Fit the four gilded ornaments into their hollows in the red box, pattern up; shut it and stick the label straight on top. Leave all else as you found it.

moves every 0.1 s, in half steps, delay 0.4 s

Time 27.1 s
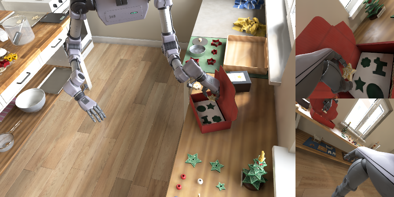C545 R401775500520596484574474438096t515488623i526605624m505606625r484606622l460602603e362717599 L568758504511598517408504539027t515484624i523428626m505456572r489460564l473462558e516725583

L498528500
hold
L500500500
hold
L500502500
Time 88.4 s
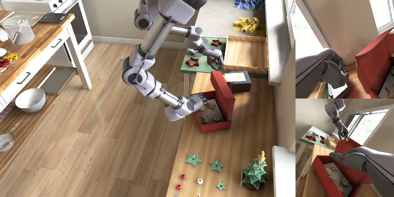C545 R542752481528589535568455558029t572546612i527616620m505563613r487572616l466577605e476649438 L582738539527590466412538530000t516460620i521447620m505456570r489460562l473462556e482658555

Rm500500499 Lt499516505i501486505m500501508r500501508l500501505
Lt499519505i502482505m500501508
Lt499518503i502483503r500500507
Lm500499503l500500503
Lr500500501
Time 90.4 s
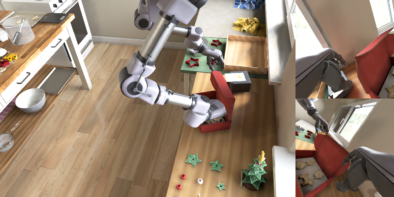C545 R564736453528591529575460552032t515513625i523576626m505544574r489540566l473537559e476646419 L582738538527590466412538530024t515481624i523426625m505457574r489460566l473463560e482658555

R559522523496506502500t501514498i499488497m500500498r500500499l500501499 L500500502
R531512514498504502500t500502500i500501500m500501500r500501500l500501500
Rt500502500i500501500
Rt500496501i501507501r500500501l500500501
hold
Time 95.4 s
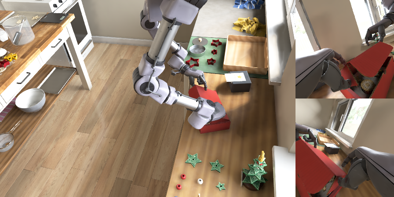C545 R561748465518589541576461552024t515519624i523573626m505544571r489540564l473538557e483652425 L556759521531580448420551531023t513478624i523423626m505457571r489460563l473463556e490661557

R453488600504460464500
R459502600504462466500 Lt502501501
R463514600504464466500 Li500502500
R471518589504466470500
R478518569503472476500 Lt501500501i500502500
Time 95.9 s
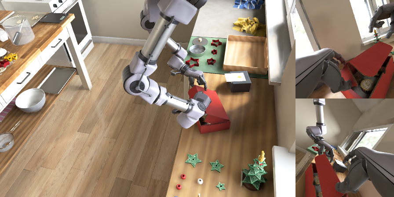C545 R546738477530581551539441570041t515509624i524584625m505544574r489540566l473538560e477649426 L555759521531580448420551531027t513482624i523422625m505457571r489460563l473463556e490661557

R488514541501482486500 Lt501499500i500503499
R493506516500492494500
hold
hold
Lt501499500
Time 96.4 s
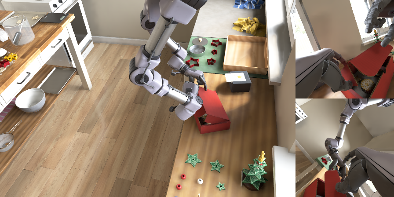C545 R538740500535570563500433575041t515508624i524585625m505544574r489540566l473538560e483654443 L555759521531580448420551531028t514482625i523422626m505457571r489460563l473463556e490661557

L500500500502502500500i500503500
L502498500510512501500
R500502498 L506496502520524499500t501498499
L508494502524528499500t500498499
R500500496 L508494502526530499500i500503500
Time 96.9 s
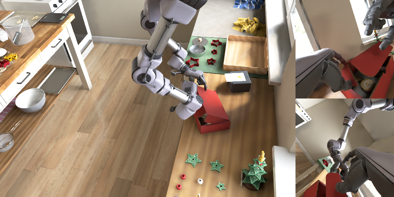C545 R537741502534569564495433574041t515508624i524585625m505544574r489540566l473538560e484654444 L555759521531580448420551531027t514482625i523422625m505457571r489460563l473463556e490661557

R498500498500498500500 L506494504526530499500t499501500i500503500
L506496504526528497500
R502506498 L506498504520522499500
R504514498 L502498504516516501500
R510522501 L500500504
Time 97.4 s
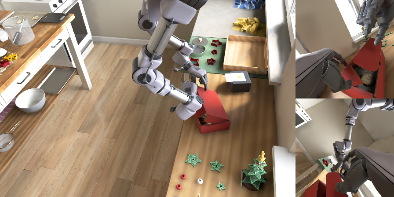C545 R537741502534569564495433574041t515508624i524585625m505544574r489540566l473538560e484654444 L557758522520589459431542559025t514480624i523423625m505457571r489460563l473463556e486660554

R512528503
R512532501
R512530501 L498504500
R516528501 L498504498
R518526503 L498504500
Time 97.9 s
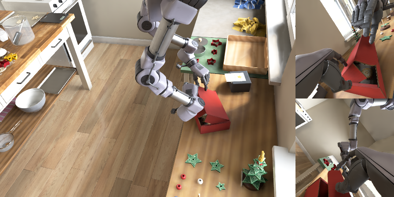C545 R539745502534569564495433574041t515508624i524585625m505544574r489540566l473538560e489657443 L558757523516593467439535571026t514481624i523422626m505457571r489460563l473463556e486659551

R520526503t500498500 L498504500
R518524503 L496506500
R510524503t499497500 L494510500i500501500
R502526500 L494514500
R496526500t498497500 L492520500
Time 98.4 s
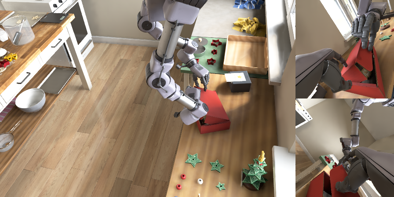C545 R542751502534569564495433574039t516510624i524585625m505544574r489540566l473538560e497660443 L557758523516593468439535571025t514481624i523424625m505457571r489460563l473463556e486659551

R494520500 L492522498i500501500
R486508497t497498500 L492526498
R480496497 L494526498
R470490496t497501500 L496524500
R470486496 L498522500
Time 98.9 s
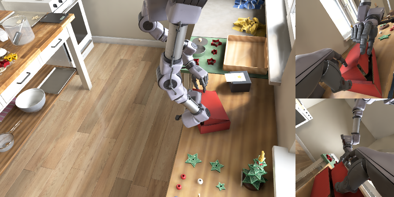C545 R543758502534569564495433574042t517508624i524585625m505544574r489540566l473538560e508663443 L556761523516593467439536570026t514481624i523424626m505457571r489460563l473463556e487660552

R468486496t501502500 L498520500
R470486496 L498520500
R472488497 L500520500i500501500
R476490497 L500518500i500501500
R486494497 L500512500i500501500
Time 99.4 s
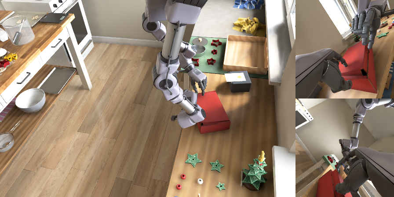C545 R537756501534569564495433574042t514507624i524585625m505544574r489540566l473538560e504662442 L554766523516593467439536570026t514481624i523424626m505457571r489460563l473463556e492662553

Li500499500
Li500499500
Li500501500
L502498500i500501500
L502478502
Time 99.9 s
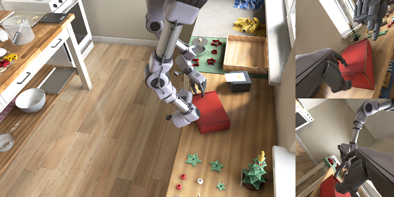C545 R531754501534569564495433574041t515508624i524585625m505544574r489540566l473538560e496660442 L554770523517593467439536570026t514481624i523423625m505457571r489460563l473463556e496663554

L500454506
L497436510t500502500m500500502r500500502l500500502
L499432510m500500503
L500438506t501502500r500500502l500500502
L500450502r500500502
L500472498500500498500m500500501l500500501
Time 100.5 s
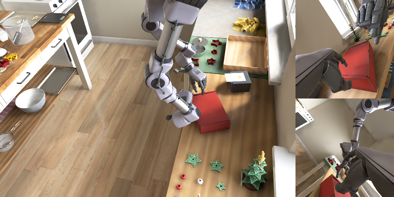C545 R531754501534569564495433574041t515508624i524585625m505544574r489540566l473538560e496660442 L554764524516593468439535571026t514481624i523424625m505457571r489460563l473463557e491661553

L502490498
hold
hold
hold
Lt500504501i500495501m500500505r500500501
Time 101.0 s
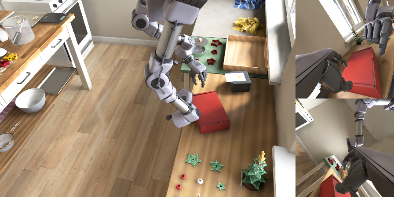C545 R531754501534569564495433574041t515508624i524585625m505544574r489540566l473538560e496660442 L554751525517593468439535571028t515483624i523424625m505457574r489460566l473463559e479656552

Lt500513502i501488502m500495524r500501516l501502507
Lt500522501i502478501m500471544r500486542l500497529
Lt500523498i502479498m500449543r497456553l495471547
Lt500516497i502485497m500444524r495441537l488440536
Lm500469506r496449512l488440512
Lm500484499r498476500
Lm500494500r499488498
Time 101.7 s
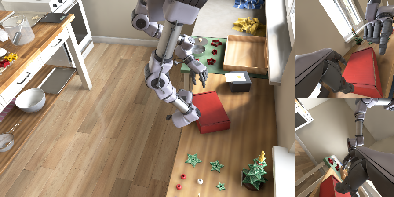C545 R531754501534569564495433574041t515508624i524585625m505544574r489540566l473538560e496660442 L554752525517593468439535571051t515496626i524410628m505451601r489461586l474465570e479656552

Ll499496498
B497500496
B493500489
Ll500500501 B488500481
B484499474
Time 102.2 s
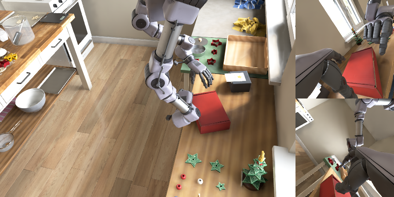C545 R531754501534569564495433574041t515508624i524585625m505544574r489540566l473538560e496660442 L554752525517593468439535571096t515512623i526395625m505395625r484397622l461400604e479656552

B480499466
B476500459
Ll500498499 B471500452
B467500445
B463500439
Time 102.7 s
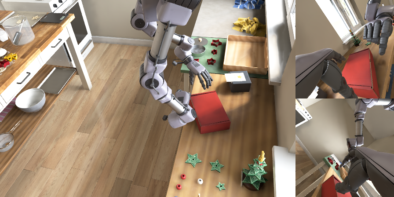C545 R527754499537569563498433574041t515508624i524585625m505544574r489540566l473538560e489660442 L551752522515593467442535574096t515512623i526395625m505394626r484394622l460398603e478656553

B461500436
B458501430
B456501426
B453501422
B451501419
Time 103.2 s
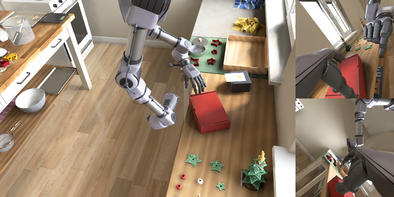C545 R512754496547569555512433574041t515508624i524585625m505544574r489540566l473538560e465660447 L540752514509593465456535583096t515512623i526395625m505394626r484394622l460398603e473656558

B448501415
B448502414
B447502412
B446502411
B446502410
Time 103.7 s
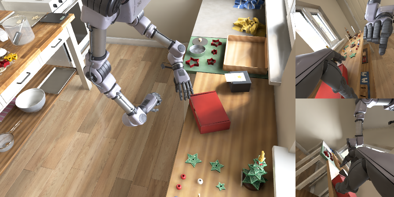C545 R487754496561569539533433567041t515508624i524585625m505544574r489540566l473538560e424660466 L519752505498593464483535592096t515512623i526395625m505394626r484394622l460398603e468656568

B447502412
B448501413
B449501416
B450501417
B452501421
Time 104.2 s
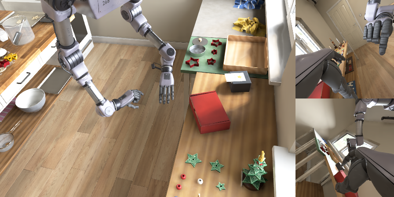C545 R461754505570569517552433553041t515508624i524585625m505544574r489540566l473538560e392660496 L495752504487593466513535593096t515512623i526395625m505394626r484394622l460398603e466656579

B456501427
B459501432
B462501436
B464500440
B468500448
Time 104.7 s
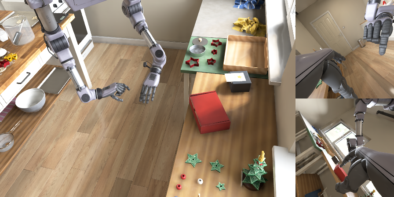C545 R443754519572569498565433537041t515508624i524585625m505544574r489540566l473538560e375660524 L474752509478593471537535586096t515512623i526395625m505394626r484394622l460398603e466656588

B472500453
B477500461
B481499468
B485499475
B489499482
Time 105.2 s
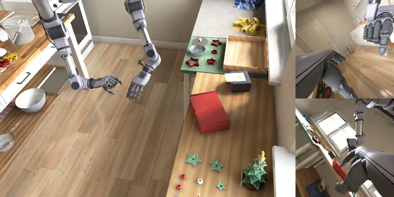C545 R430754535570569481572433521041t515508624i524585625m505544574r489540566l473538560e365660559 L458752517472593477557535574096t515512623i526395625m505394626r484394622l460398603e470656597

B494500490
hold
hold
hold
hold
